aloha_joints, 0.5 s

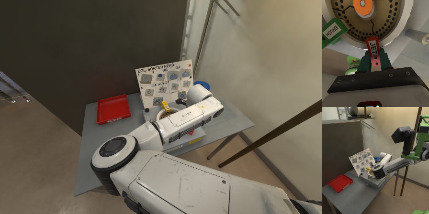R joints -40 69 110 128 118 88 -115, 698 -138 931, 0 0 -100, 40 -92 0, 27. Torso joints 525. Base. Camera 509 154 1444, 57 -35 -75, -52 -85 0
[-0.705, 1.206, 1.914, 2.242, 2.063, 1.542, -2.015, 0.29, 0.525, 0.000, 0.000, 0.000]

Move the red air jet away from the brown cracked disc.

[-0.654, 1.248, 1.871, 2.295, 2.051, 1.585, -1.949, 0.00, 0.526, 0.000, 0.000, 0.000]
